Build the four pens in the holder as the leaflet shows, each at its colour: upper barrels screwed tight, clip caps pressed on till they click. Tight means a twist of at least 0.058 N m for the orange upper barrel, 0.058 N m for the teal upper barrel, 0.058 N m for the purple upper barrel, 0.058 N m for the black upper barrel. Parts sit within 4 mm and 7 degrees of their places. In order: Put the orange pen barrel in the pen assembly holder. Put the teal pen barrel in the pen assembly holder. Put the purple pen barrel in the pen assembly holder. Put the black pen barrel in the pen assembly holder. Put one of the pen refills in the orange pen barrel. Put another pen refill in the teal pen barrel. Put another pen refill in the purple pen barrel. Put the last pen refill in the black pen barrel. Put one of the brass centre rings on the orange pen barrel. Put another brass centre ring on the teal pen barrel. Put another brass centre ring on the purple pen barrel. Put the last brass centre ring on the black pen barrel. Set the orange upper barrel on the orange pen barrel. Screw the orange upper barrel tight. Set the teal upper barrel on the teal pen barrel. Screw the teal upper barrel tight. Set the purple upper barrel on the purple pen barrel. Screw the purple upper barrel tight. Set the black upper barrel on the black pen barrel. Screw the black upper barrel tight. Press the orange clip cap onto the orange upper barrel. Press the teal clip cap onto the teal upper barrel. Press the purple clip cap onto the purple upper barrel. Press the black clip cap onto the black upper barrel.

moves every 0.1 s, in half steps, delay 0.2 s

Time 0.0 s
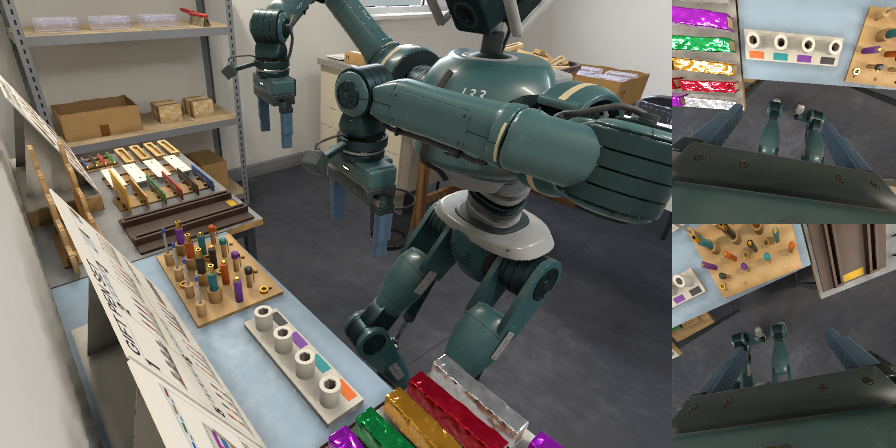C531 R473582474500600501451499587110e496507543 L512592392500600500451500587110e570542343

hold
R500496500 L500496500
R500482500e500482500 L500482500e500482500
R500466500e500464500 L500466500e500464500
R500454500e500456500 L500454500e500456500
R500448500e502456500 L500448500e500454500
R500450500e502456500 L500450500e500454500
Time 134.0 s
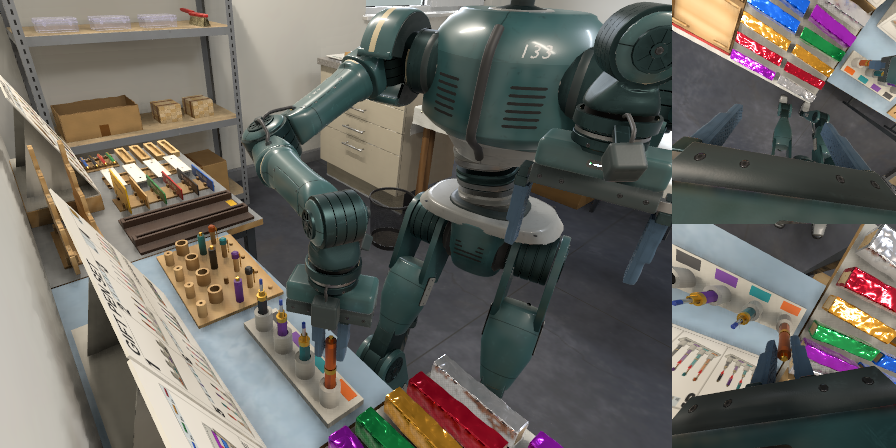C531 R503620359499600500600501495020e476567429 L567571348500600500420500560110e641524334

R500500500500390500500e496490497
R500500500502390500500
R500500500502390500500
R500498498500390500500
R498500500500388500500
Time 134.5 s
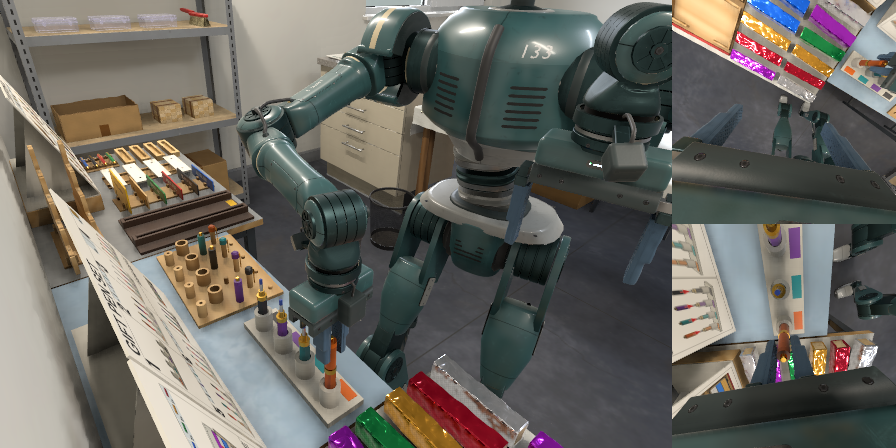C531 R503620359499600500554500584020e474563428 L567571348500600500420500560110e641524334

R500500500500390500500
R500500500502390502500
R500500500502390502500
R500500500500390500500
R500500500500390500500
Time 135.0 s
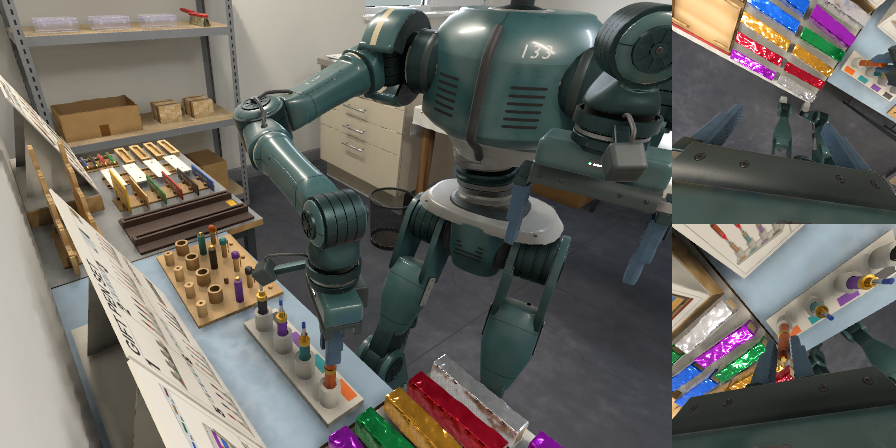C531 R503620359499600500454500589020e474559427 L567571348500600500420500560110e641524334

R500498500502390500500
R500500500502396500500
R500500500500436500500
R500500500500476500500
R500500500
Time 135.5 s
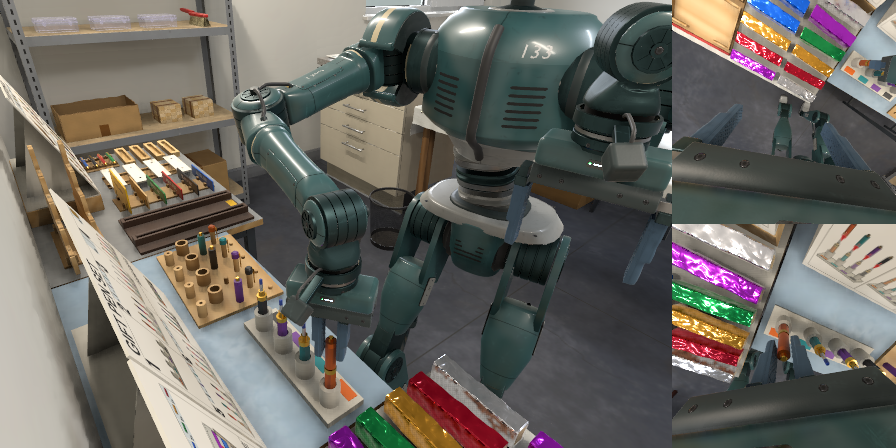C531 R503620359500600500401500512020e473556427 L567571348500600500420500560110e641524334

R500500500500500500488
hold
hold
hold
hold
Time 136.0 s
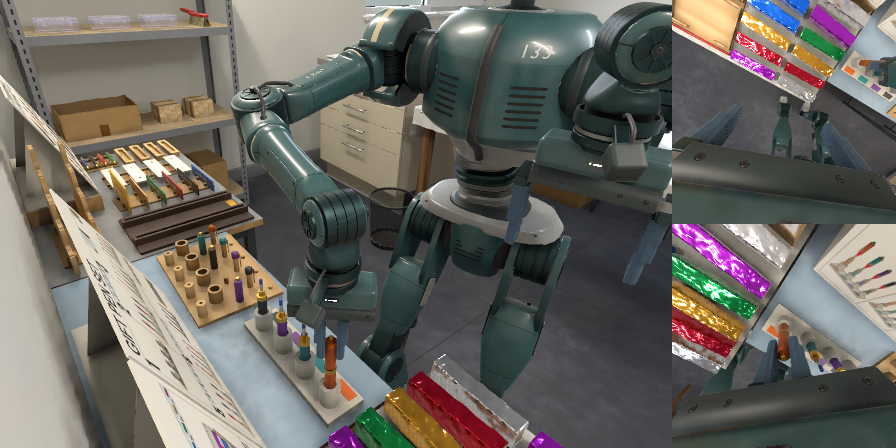C531 R503620359500600499400500507015e473556427 L567571348500600500420500560110e641524334

hold
R500500500500548500500
R500500500500594500500e504516501
R500500500500608500500
R498500500498610500500
R498500500498610500500
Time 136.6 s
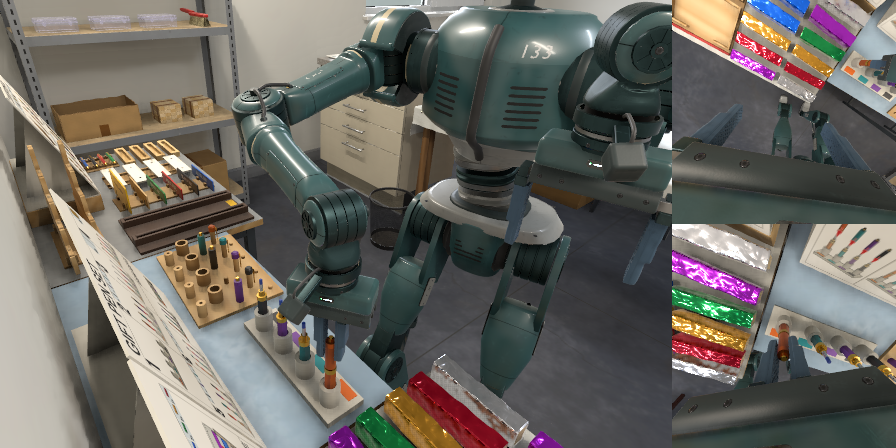C531 R503620359499600500414500550015e473558427 L567571348500600500420500560110e641524334

R500500500498610500500
R500500500500612500500
R500500500500612500500
R500500500498610500500
R500500500498610500500
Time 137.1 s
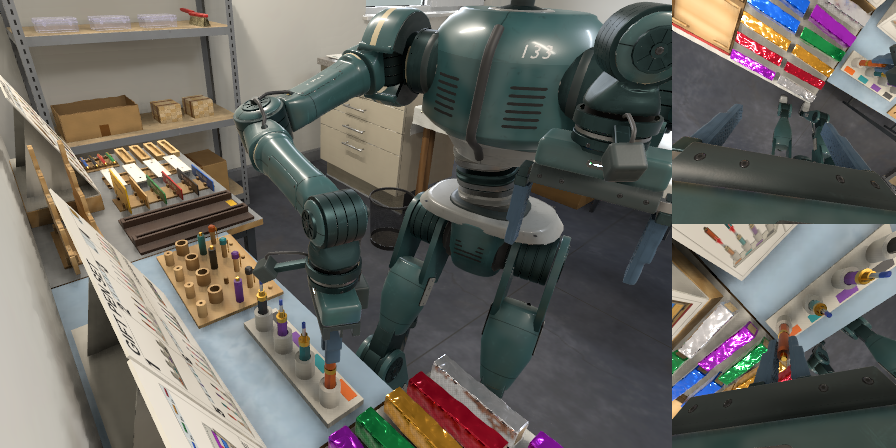C531 R503620359499600500500500600015e474561428 L567571348500600500420500560110e641524334

R500500498498610500500
R500500498498610500500
R500500498498610500500e508522503
R500500498498612500500
R500500500498612500500
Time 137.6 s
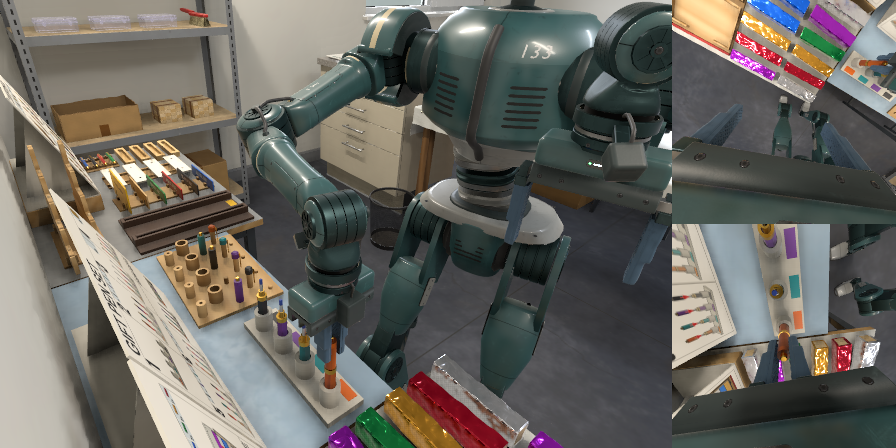C531 R503620359500600500586500550015e475566429 L567570348500600500420500560110e641524334

R498500500498612500500
R498500500498610500500
R500500498500612502500
R500500500500612502500
R500500500500610500500
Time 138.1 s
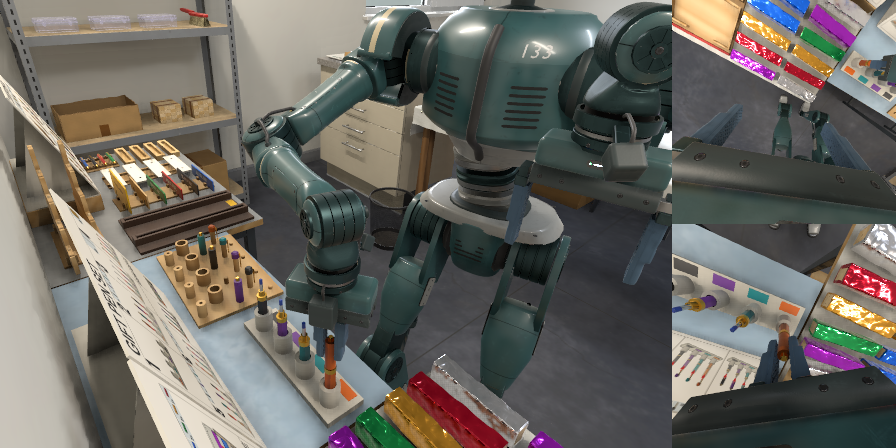C531 R503620359500600500587500451015e477570429 L567571348500600500420500560110e641524334

R498500500498610500500
R500500500500612500500e516526503
R500500500500610500500
R500502500500610500500
R500502500498612500500
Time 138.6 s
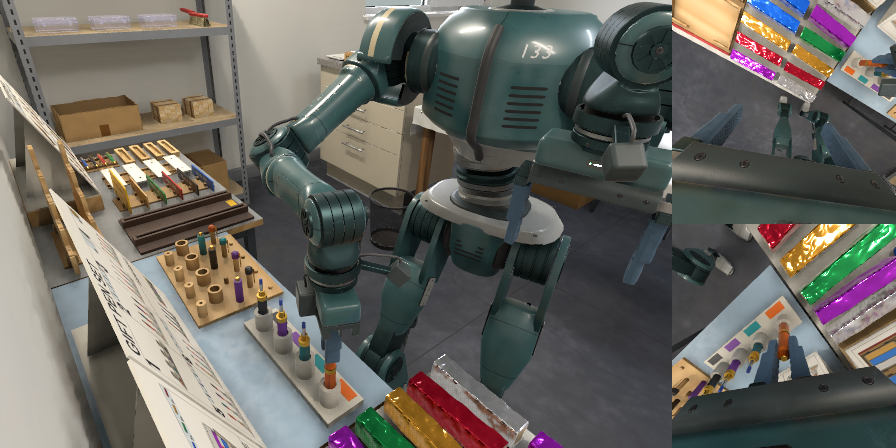C531 R503620359499600500500500400015e481576430 L567571348500600500420500560110e641524334

R500500500498604500514
R500500500500564500505
R500500498500522500500
hold
hold
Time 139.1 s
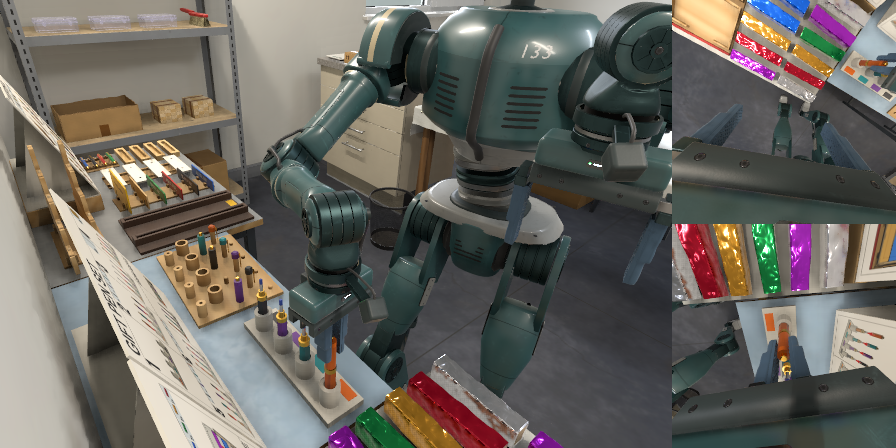C531 R503620359499600500428500431015e484580430 L567571348500600500420500560110e641524334

hold
R500500500500492500500
R500500502500454500500
R500500500500412500500
R500500500500394500500
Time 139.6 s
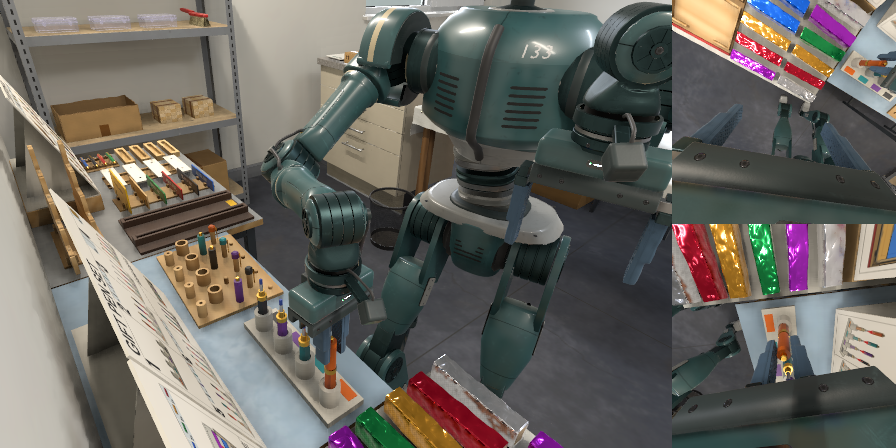C531 R503620359500600500433500426020e483579430 L567571348500600500420500560110e641524334

R500500500500390500500
R500500500500388500500
R500500500500390502500
R498500500500390502500e490484498
R500500500502388500500
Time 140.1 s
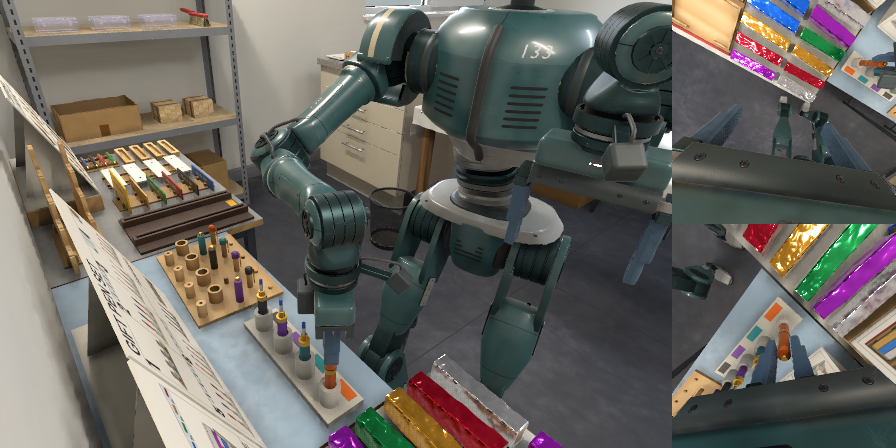C531 R503620359500600500526500403020e479573430 L567571348500600500420500560110e641524334

R500500500502390500500
R500498500500390500500
R500498500500390500500
R500500500500390500500
R500500500500390500500
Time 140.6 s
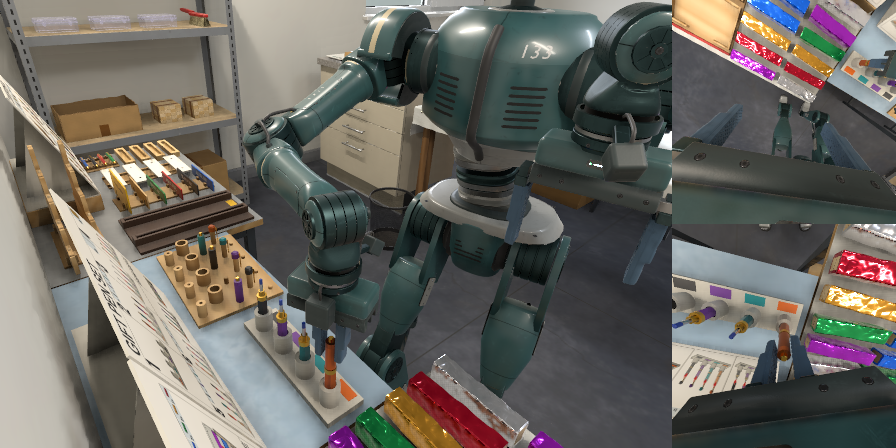C531 R503620359499600500597501475020e476568429 L567571348500600500420500560110e641524334

R500500500500390500500
R500500500502388500500
R500500500502388502500
R500500500500390500500
R500500500500390500500
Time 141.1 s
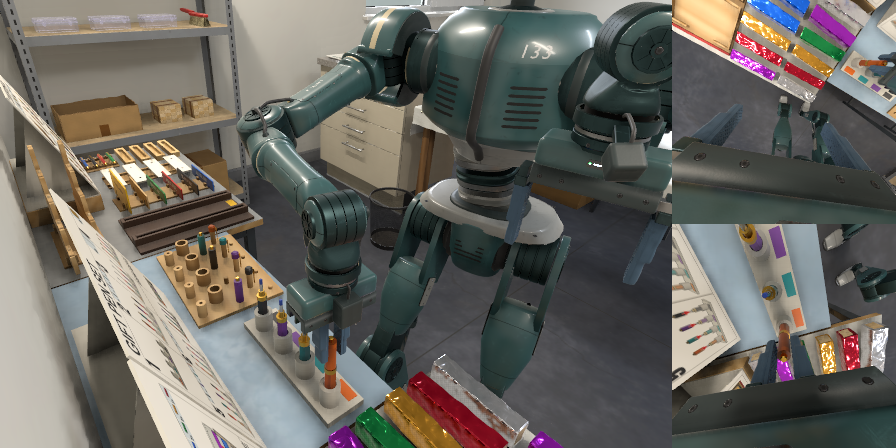C531 R503620359499600500570501571020e474563428 L567571348500600500420500560110e641524334

R500500500500390500500e498492498
R500500500502388500500
R498500500502390500500
R500498500500390500500
R500500500500390500500
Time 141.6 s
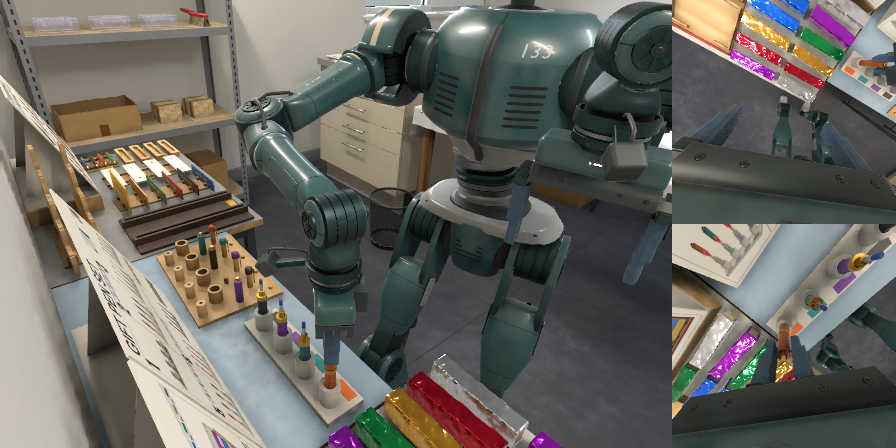C531 R503620359499600500474500596020e474559428 L567570348500600500420500560110e641524334

R500500500502388502500
R500500498500388502500
R500500500500396500500
R500500502502438500500
R500500500502478500500
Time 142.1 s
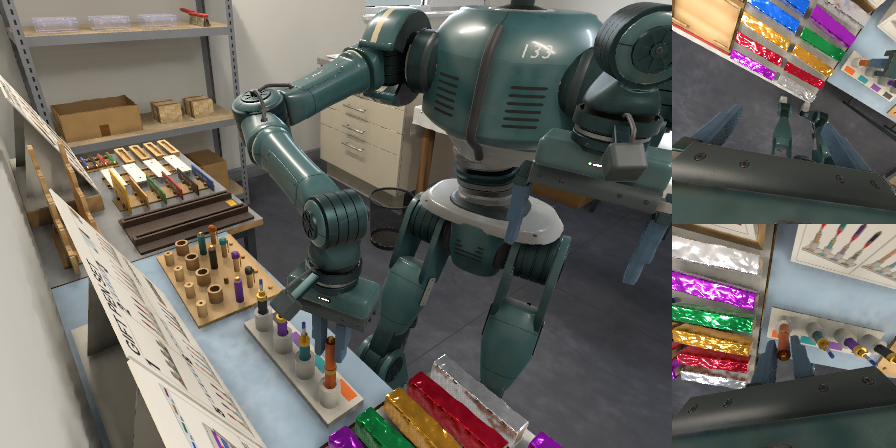C531 R503620359499600499403500526020e473556427 L567571348500600500420500560110e641524334

R500500498500496500500
R500500500500500500480
hold
R500500500
hold
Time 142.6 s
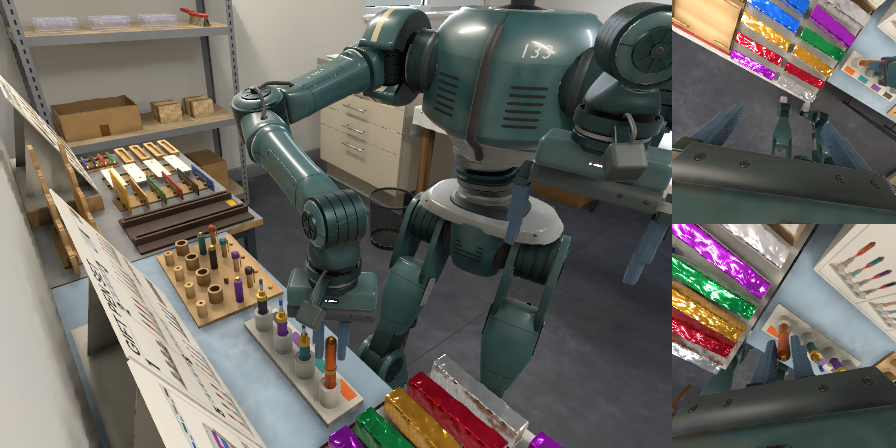C531 R503620359499600500400499507016e473556427 L567571348500600500420500560110e641524334

hold
hold
R500500500498546500500
R500500500498594500500
R500500500498610500500
